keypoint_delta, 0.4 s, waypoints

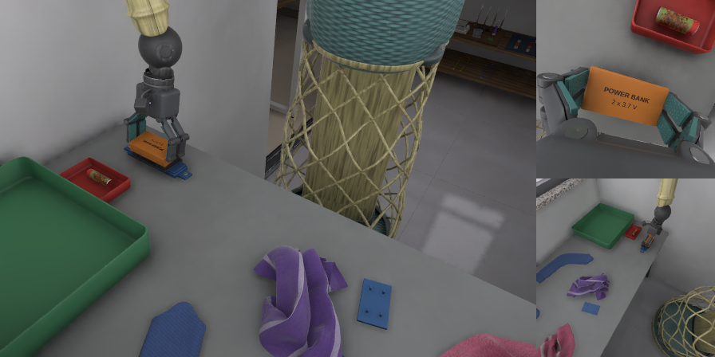R -222 586 808, -11 98 -17, -84 0 54, 107. Camera 626, 4 63 77, 100 -6 0

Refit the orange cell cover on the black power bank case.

R505518506480497494502496480
